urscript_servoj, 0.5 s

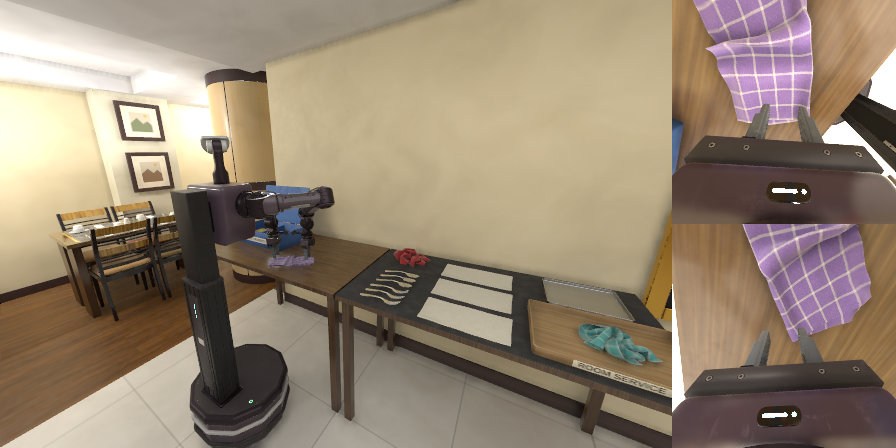R joints 95 41 -116 105 -65 0 41, 441 -171 62, -2 5 -100, 93 38 0, 40. L joints 89 19 -109 110 -69 -9 113, 364 18 62, 2 -5 -100, -93 -38 0, 40. Torso joints 747. Base. Camera -658 -1126 656, 80 54 -26, 55 -83 -3
servoj([1.6600, 0.7194, -2.0301, 1.8372, -1.1330, -0.0046, 0.7089]) # right
rq_move(162) # right
servoj([1.5543, 0.3232, -1.9069, 1.9285, -1.2076, -0.1605, 1.9677]) # left
rq_move(163) # left
set_torso([0.747])
set_base([0.000, 0.000, 0.0000])

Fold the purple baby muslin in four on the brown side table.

servoj([1.6781, 0.6467, -2.0697, 1.7499, -1.1086, 0.0424, 0.4526]) # right
servoj([1.5259, 0.2747, -1.9028, 1.9878, -1.2458, -0.2057, 2.3152]) # left
set_torso([0.750])
set_base([0.000, 0.000, -0.0003])
